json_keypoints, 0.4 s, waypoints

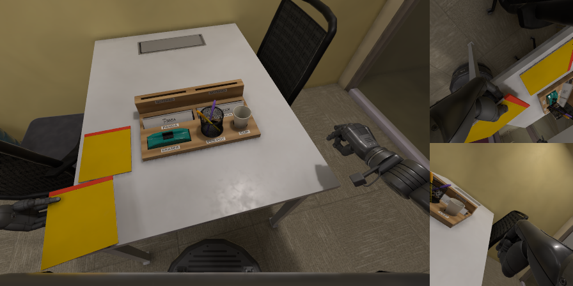R 448 -373 133, 55 15 -82, 79 21 57, 0, tips 21 44 81, 17 48 124, 6 43 75, -10 40 67, -22 38 60. L 269 473 62, 36 -93 1, -7 -2 100, 0, tips 16 -40 124, 21 -55 125, 1 -53 125, -12 -52 121, -27 -51 109. Base. Head 0 54. Camera 70 1 657, 57 0 -82, 0 -100 0
{"right": {"points": [382.0, -390.7, 231.0, 440.3, -374.9, 126.9, 456.2, -370.7, 138.3], "thumb": [21.4, 44.2, 80.5], "index": [17.2, 47.6, 124.5], "middle": [5.9, 43.2, 74.5], "ring": [-10.3, 40.4, 66.6], "little": [-22.1, 38.4, 60.2]}, "left": {"points": [226.1, 585.3, 61.1, 268.2, 473.0, 71.9, 269.5, 473.3, 52.0], "thumb": [15.9, -39.9, 124.2], "index": [21.3, -55.0, 125.0], "middle": [1.1, -53.4, 125.0], "ring": [-12.3, -52.5, 121.3], "little": [-26.6, -50.9, 108.8]}, "base": [0.0, 0.0, 0.000], "head": [-0.001, 0.950]}

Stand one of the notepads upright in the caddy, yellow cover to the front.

{"right": {"points": [382.5, -391.1, 230.9, 440.7, -375.2, 126.7, 456.5, -370.9, 138.1], "thumb": [21.5, 44.4, 80.8], "index": [16.9, 47.6, 124.7], "middle": [5.8, 43.2, 74.5], "ring": [-10.3, 40.3, 66.8], "little": [-22.3, 38.4, 60.3]}, "left": {"points": [273.8, 512.7, 107.3, 311.4, 399.5, 124.0, 316.7, 400.2, 104.7], "thumb": [20.4, -81.9, 98.3], "index": [19.2, -32.2, 113.1], "middle": [4.5, -39.7, 118.0], "ring": [-11.5, -48.3, 119.5], "little": [-26.5, -50.3, 108.8]}}
